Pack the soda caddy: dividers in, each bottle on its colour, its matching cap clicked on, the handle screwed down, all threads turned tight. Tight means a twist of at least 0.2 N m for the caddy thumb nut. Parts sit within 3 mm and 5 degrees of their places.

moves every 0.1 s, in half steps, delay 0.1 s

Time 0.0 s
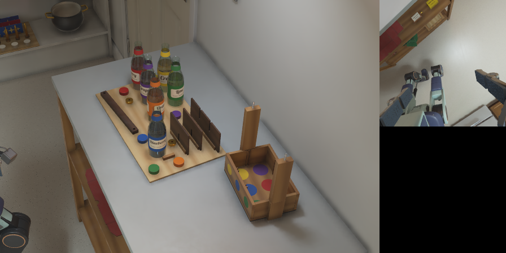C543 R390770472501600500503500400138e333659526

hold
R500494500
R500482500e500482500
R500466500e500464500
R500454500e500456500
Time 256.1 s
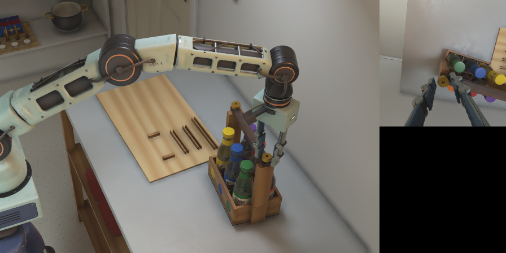C543 R557761505501600502416500555036e469688501

R500500500500396498500
R500500502500396500500
R500500500500394500500
R500502500500394498500
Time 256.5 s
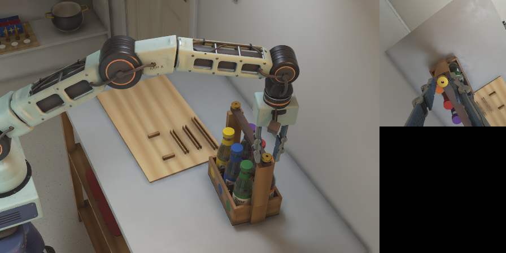C543 R557761505500600502402501480036e469688499

R500500500500394498500
R500500500500396498500
R500500500500394500500
R500500500500394500500
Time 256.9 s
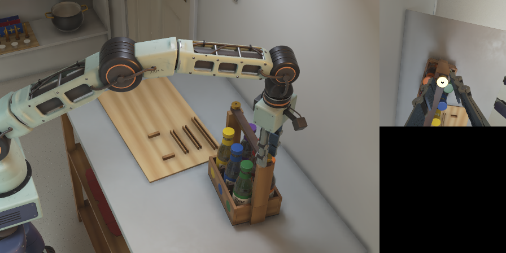C543 R557761505501600502446502416036e469687496

R500500500500394498500
R500500500500396498500
R500498500498396498500
R500502500498396498500
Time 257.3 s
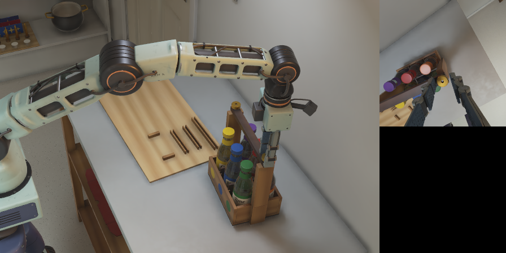C543 R557760505501600502522502402036e469688493

R500500502500396500500
R500500500500394500500
R500500498500394500500
R500500500500396498500
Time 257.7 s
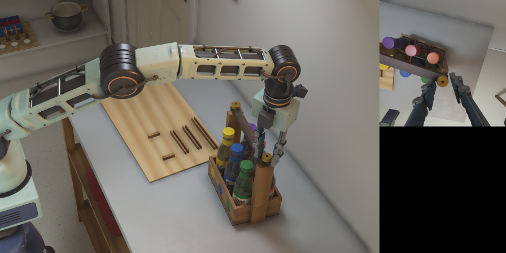C543 R557761505500600501585500447036e470688491

R500500500500394498500
R500500500500396498500
R500500500500396500500
R500500500498394500500
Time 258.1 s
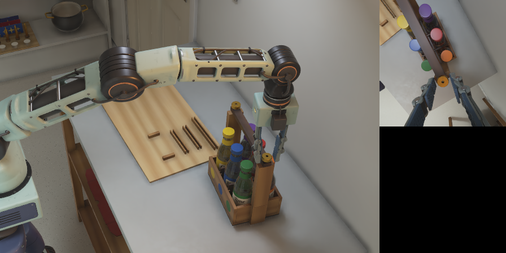C543 R557761505501600502597499522036e470688489

R500500500500394498500
R500500502500394498500
R500500500500396498500
R500500502500402500500
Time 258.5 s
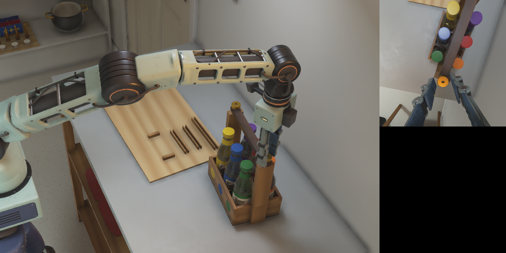C543 R557760505501600501553498585036e470689486

R500500500500438500500
hold
hold
hold
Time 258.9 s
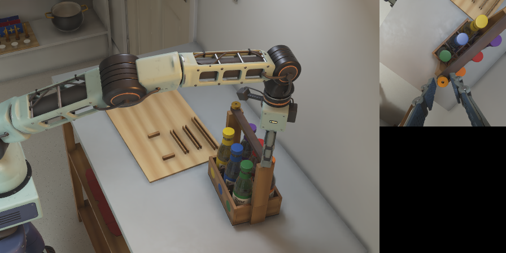C543 R557760505501600501518498598036e471690485

R500500500500516500464
R500500500500538500500
R500500500500568500500
R500500500500592502500
